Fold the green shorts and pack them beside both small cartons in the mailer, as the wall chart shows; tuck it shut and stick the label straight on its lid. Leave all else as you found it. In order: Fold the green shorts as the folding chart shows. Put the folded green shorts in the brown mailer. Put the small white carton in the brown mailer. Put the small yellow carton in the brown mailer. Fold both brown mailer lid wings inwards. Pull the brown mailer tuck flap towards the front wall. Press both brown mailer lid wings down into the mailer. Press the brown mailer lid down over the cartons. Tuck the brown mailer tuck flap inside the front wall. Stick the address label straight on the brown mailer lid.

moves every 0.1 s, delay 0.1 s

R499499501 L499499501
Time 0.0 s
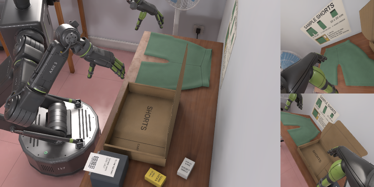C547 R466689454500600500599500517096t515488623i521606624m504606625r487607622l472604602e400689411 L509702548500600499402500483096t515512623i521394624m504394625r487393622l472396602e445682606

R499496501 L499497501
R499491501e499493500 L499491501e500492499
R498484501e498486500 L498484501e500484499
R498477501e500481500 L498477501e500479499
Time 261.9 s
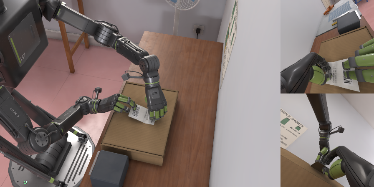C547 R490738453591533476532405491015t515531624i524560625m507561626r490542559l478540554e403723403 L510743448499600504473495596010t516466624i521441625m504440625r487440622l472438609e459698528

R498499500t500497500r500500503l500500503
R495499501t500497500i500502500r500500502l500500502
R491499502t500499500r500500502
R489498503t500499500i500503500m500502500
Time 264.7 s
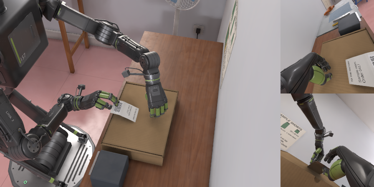C547 R472736455591533476532406491017t516533622i523565624m506566624r490540559l479540554e395726399 L510738449499600505473495596011t516466624i521440626m504440625r487440622l472438609e460697529

R498502501t500499500i500501500m500501500r500501498l500501498 L500492502
R498502501t500501500i500499500m500499500r500501498l500501498 L500493501
R498502500t500499500i500501500m500501500 L500494501
Rt500501500i500499500m500499500r500501499l500501499 L499495501
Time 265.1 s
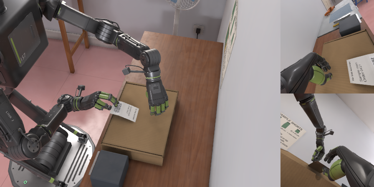C547 R471737456591533476532405491017t516533622i523565624m506566624r490542557l478541551e394726399 L511736449499600505473495596011t516466624i521440626m504440625r487440622l472438609e461696529

Rt500501500r499501499
Rt500505499i500495499m500495499r499501499
Rt500505499
Rt500505499m500496499r500501500
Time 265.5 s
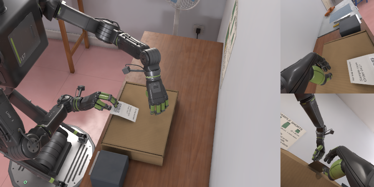C547 R471737455591533476532406491010t516537622i523561624m506562623r490543556l478542551e394726399 L510735449499600505473495596011t516466624i521440626m504440625r487440622l472438609e461696529

Ri500497500m500497500
Rt500503500
Ri500498500m500498500
Rt500503500i500498500m500498500
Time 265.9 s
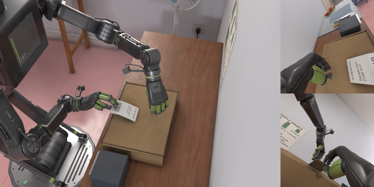C547 R471737455591533476532406491004t516540621i523559624m506559623r490543556l478542551e394726399 L510735449499600505473495596011t516466624i521440626m504440625r487440622l472438609e461696529

Ri500497500m500497500
Rt500503500
Ri500497500m500497500
Rt500503499
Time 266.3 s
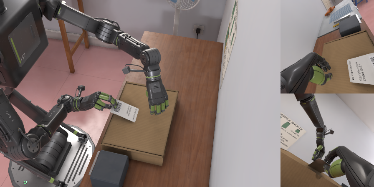C547 R471737455591533476532406491000t516543622i523556624m506557624r490543556l478542551e394726399 L510735449499600505473495596011t516466624i521440626m504440625r487440622l472438609e461696529

Rt500504499i499496499m500497499 L499498500
R499497501m500497499 L500497500
R499494501 L501496500
R500492500t500505498 L502496500
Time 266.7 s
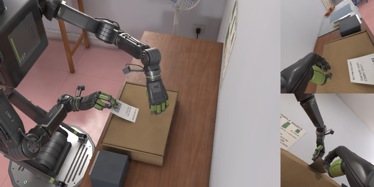C547 R471737456591533476532406491000t516543622i523555624m506555624r490543556l478542551e394726399 L511735449499600505473495596011t516466624i521440626m504440625r487440622l472438609e461695529

R500492500 L502495500
R500491501 L502494500
R500490501500501500500i500496499 L502494501
R501490500 L503494501
